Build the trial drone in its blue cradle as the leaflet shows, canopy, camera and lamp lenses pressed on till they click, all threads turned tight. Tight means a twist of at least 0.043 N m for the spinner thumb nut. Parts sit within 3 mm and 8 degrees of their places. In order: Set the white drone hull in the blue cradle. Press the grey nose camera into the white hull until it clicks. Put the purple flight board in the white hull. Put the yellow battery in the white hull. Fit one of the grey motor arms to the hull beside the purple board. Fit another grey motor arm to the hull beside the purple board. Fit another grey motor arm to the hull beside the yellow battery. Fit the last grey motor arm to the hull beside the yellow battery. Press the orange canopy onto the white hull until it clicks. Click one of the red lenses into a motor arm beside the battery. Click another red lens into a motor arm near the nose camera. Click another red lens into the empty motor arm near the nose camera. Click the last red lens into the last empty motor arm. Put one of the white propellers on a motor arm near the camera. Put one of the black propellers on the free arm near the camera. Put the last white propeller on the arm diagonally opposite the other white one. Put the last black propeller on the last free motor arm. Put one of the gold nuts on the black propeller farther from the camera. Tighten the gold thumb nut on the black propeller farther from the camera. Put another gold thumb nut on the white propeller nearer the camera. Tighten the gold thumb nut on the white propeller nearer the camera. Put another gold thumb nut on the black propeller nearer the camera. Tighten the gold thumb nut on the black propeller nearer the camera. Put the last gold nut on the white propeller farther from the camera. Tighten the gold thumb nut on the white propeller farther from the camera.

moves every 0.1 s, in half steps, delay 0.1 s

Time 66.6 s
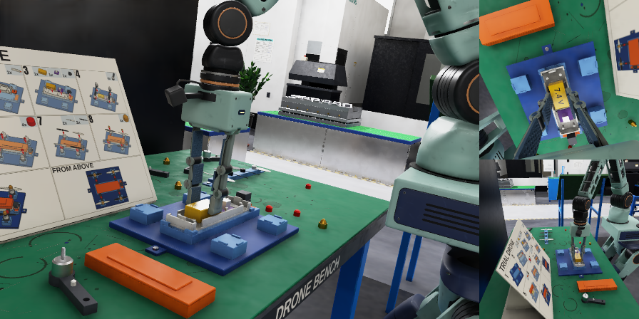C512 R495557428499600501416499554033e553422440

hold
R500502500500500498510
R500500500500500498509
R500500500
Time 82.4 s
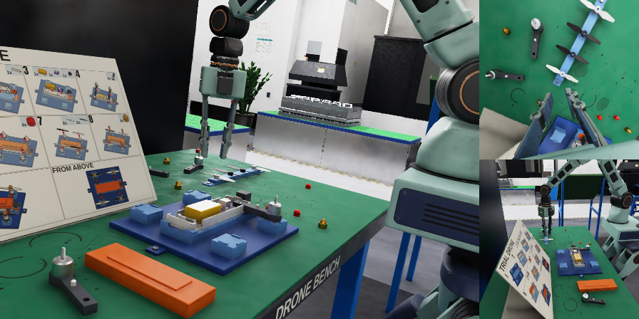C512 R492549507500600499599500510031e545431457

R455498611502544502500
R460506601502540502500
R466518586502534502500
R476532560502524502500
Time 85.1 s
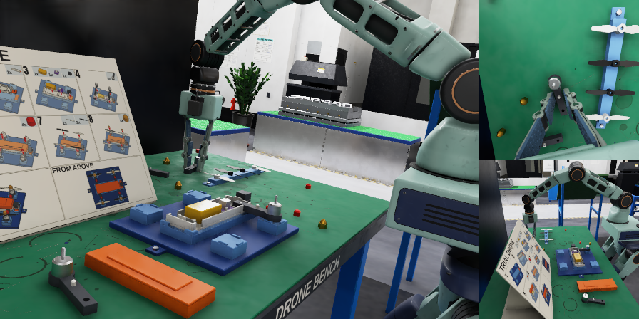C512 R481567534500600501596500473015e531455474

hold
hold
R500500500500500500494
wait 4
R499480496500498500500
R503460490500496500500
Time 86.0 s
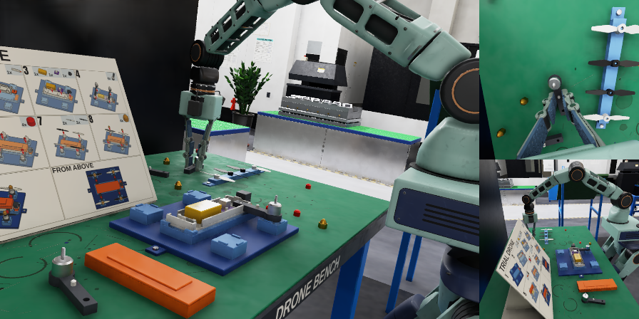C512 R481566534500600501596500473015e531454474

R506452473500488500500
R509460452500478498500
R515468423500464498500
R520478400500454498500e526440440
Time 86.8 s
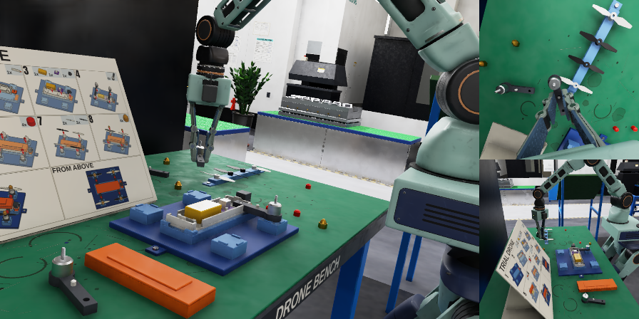C512 R488554502499600501597500524015e544431454

R524488386498448500500
R522488386498448500500
R523488390500448498500
R522490396500452498500
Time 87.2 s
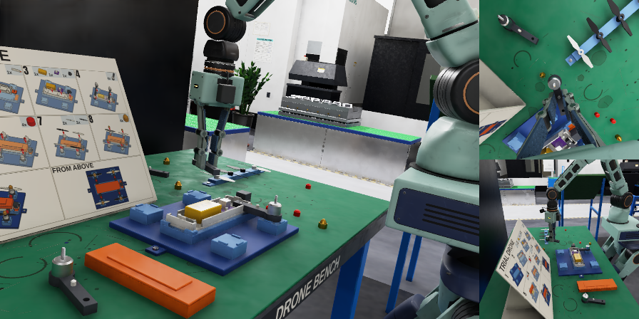C512 R493551476499600501579501562015e553422445

R517496409498458498500
R516500427498466498500
R511510448498476500500
R507518467498486500500
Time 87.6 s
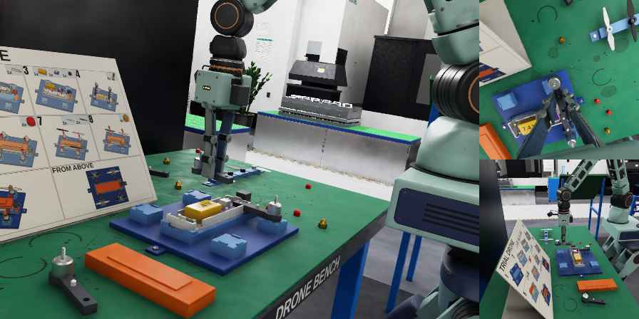C512 R497551457499600500557500582015e558420440

R502520486500494500500
R499518496500498500500
R500510500
hold
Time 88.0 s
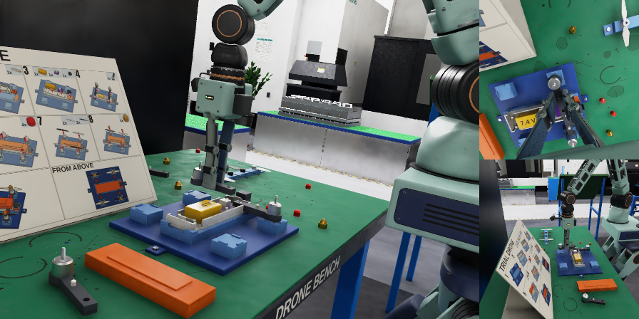C512 R497555454499600500553500585015e556421440

hold
hold
R500500500
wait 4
R500502500
R502508500
R502510500
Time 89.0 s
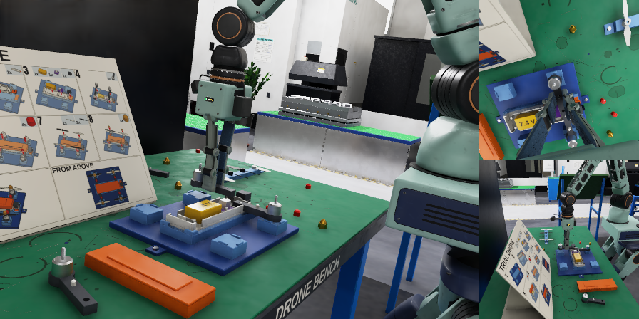C512 R497555454499600500553500585015e555421440

R500508500
R500506500
R500506500
R500508502
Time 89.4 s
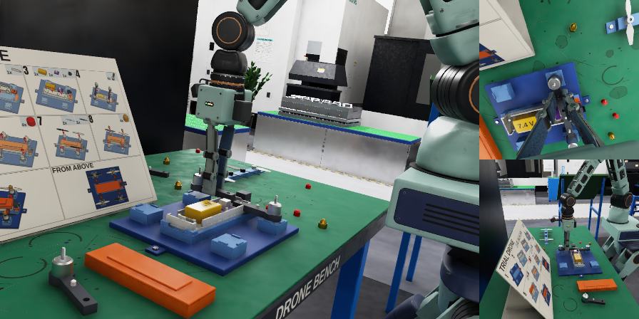C512 R498557454499600500553500585015e554422440

R500508500
R500508500
R500508500
R500508500
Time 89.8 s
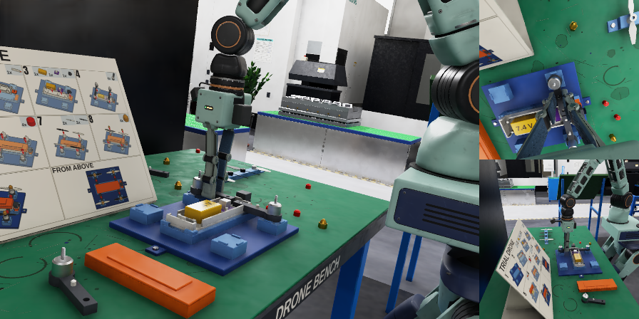C512 R498559454499600500553500585015e553423441

hold
R500500500
hold
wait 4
R500500500500500500510
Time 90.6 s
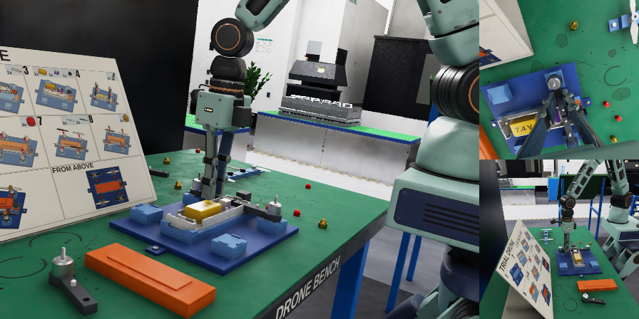C512 R498560454499600500553500585015e553423441

R500500500500500500509
hold
hold
R500496500
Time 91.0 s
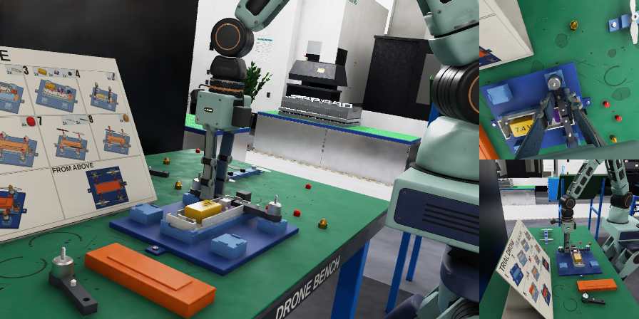C512 R498560454499600500553500585024e553423441

R500474500
R498450502
R493432511502498500500
R485430522500496500500
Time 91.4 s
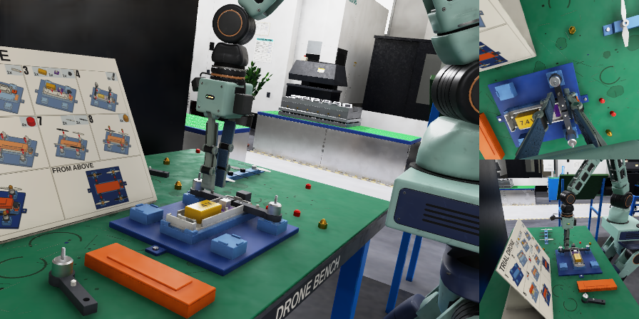C512 R497550455499600501552500585024e559419440

R471448538500494500500
R459472556500492500507
R444500577500488498500
R432516594500484500500
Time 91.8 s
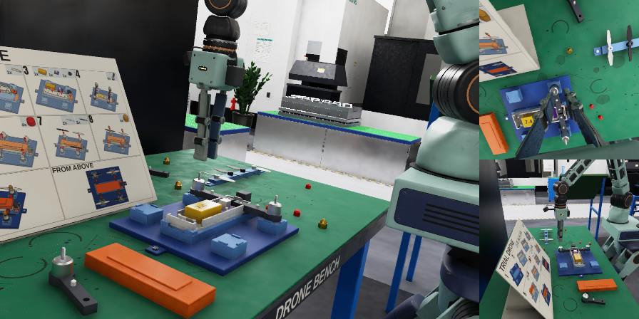C512 R488543467499600500547500588031e556421445

R427524601500484500500
R429524601500484500500
R429524599500484502500
R427524601502484502500
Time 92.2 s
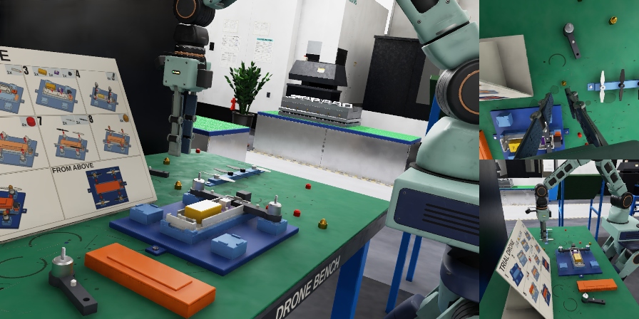C512 R473548490500600500535500594031e541434458

R434524592502484502500
R441526583500486502500
R453528567501490504500
R466530547501492504500
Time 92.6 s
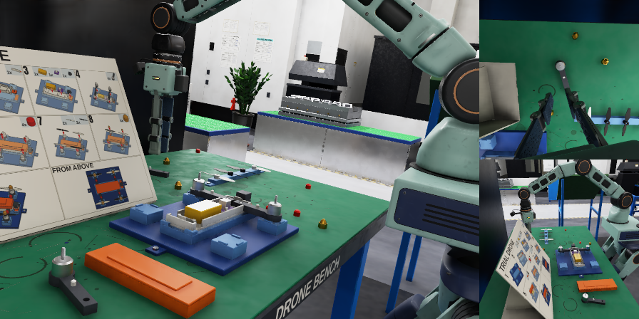C512 R460553508501600500525500597031e531451469

R481526523
R491520509
R498510500
hold
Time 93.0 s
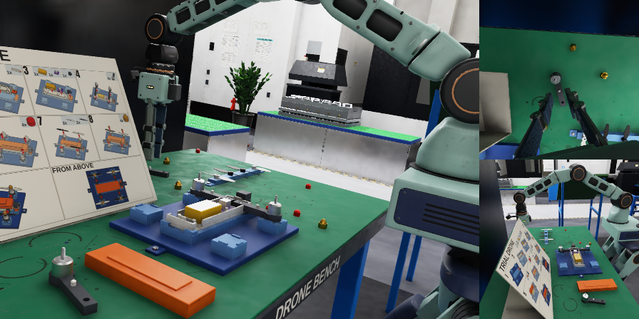C512 R457558512500600500523500597031e529456472

R500500500
hold
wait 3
R500516500502500498500
R498532500
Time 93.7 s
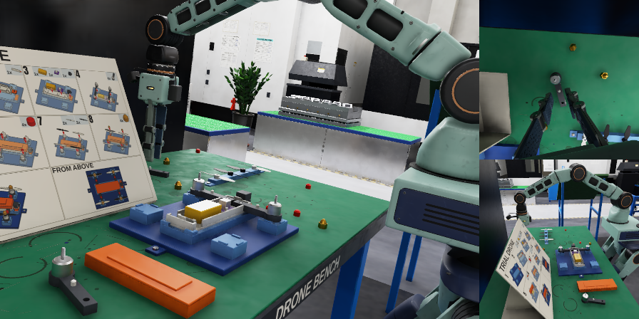C512 R457558512499600500523500597031e529457472

R498538500
R500532500
R500524500
R500514500
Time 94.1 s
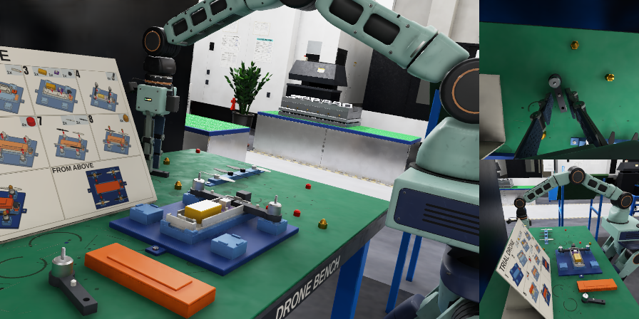C512 R457566512500600501523499597031e527461472

hold
hold
R500500500500500500478
hold
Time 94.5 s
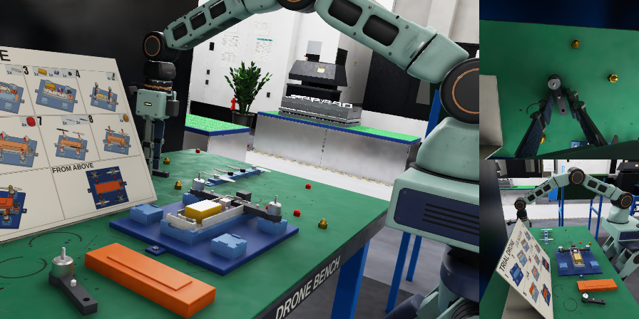C512 R457567512500600501523499597031e527461472

hold
hold
hold
hold
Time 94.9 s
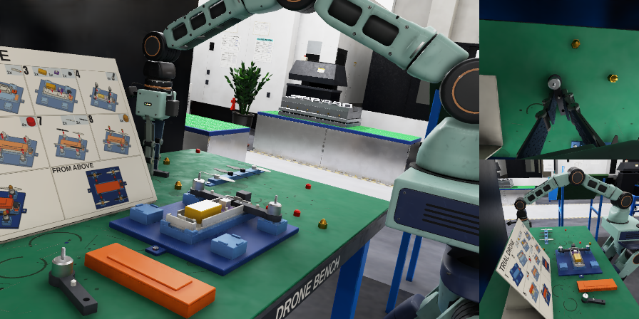C512 R457567512500600501523499597015e527461472

R500500500500500500494
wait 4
R503478495
R508454485500502500500
R520440459500506500500
R535442432500508500500
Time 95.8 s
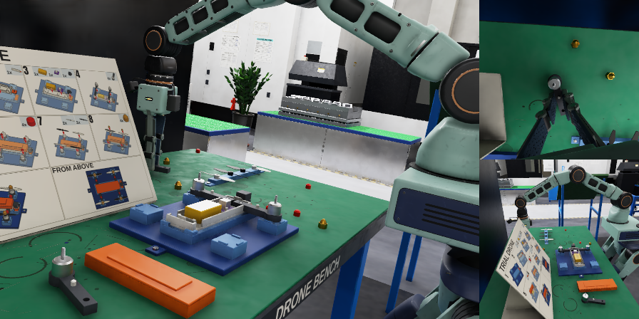C512 R459560509500600501525499597015e530453469

R544446411500508500500
R553454400500510498500
R554458397500512498500
R552458396500512498500
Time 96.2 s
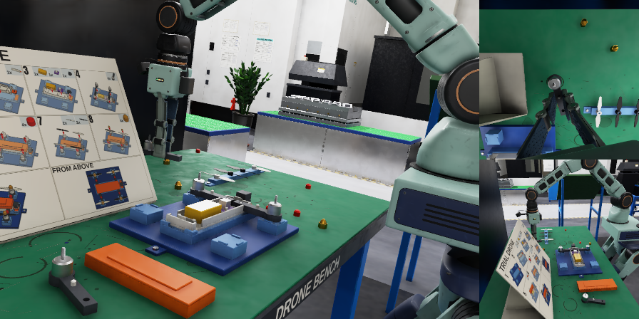C512 R469549489499600502532499595015e541434456

R551458392499512496500e550446436
R547462390497512496500e548454441
R539466390498512498500
R534466384500512498500
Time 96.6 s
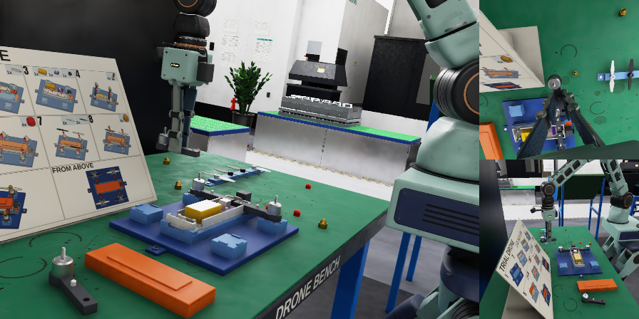C512 R479541465499600501541499591015e553423443

R520474382500510498500
R504484384500510498500
R491500396498510498500
R481516408498508500500
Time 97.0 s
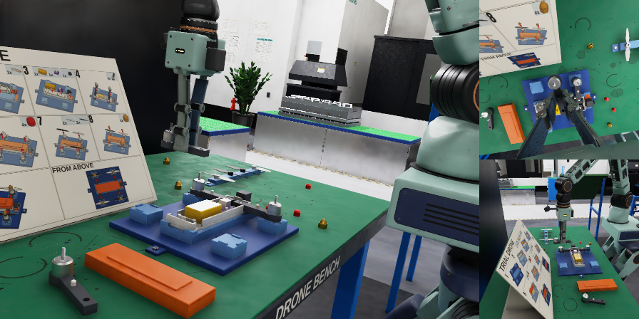C512 R483536440500600502548499588015e557420433

R480542428498506500500
R485562450500504500500
R492568471
R496562484498502502500
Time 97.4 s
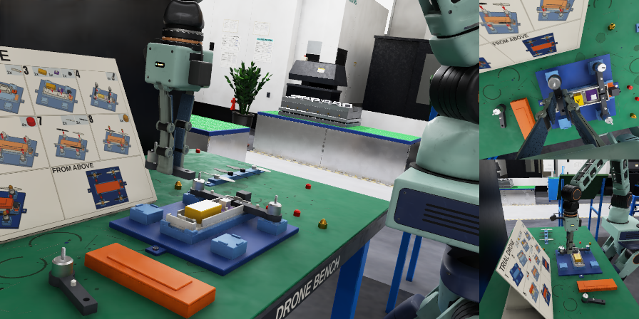C512 R479546426501600502552498586015e549426428

R499544496
R500526502
R500512502
hold
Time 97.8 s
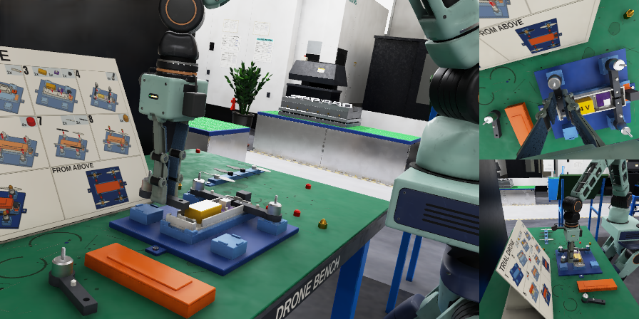C512 R479555425500600501552499585015e546429427

hold
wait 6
R500502500
R500508498
R500510498
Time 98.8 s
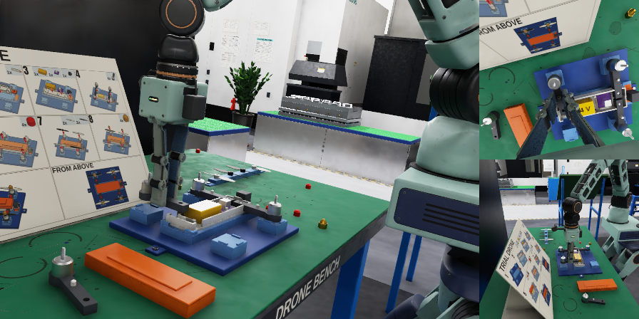C512 R479556425500600501552499585015e545429427

R500510500
R500508500
R500506500
R500506500
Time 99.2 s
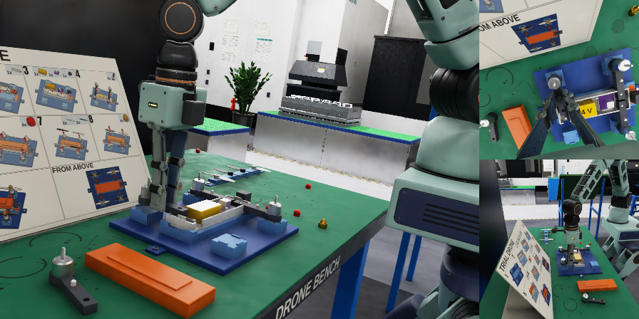C512 R479557425500600501552499585015e545430427

R500508500
R500510500
R500508500
R500508500
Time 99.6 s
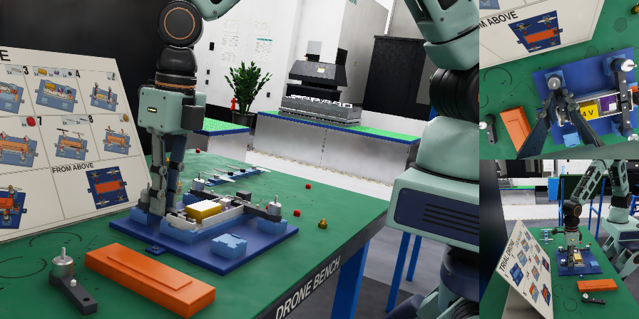C512 R479559425500600501552499585015e544431427

hold
R500500500
hold
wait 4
R500500500500500500510
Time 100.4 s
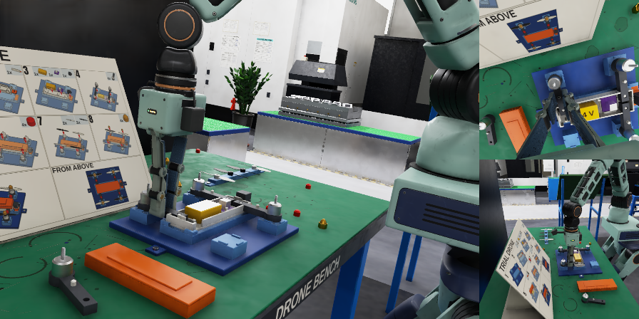C512 R479560425500600501552499585015e543431427

R500500500500500500509
hold
hold
R500498500
R500480500
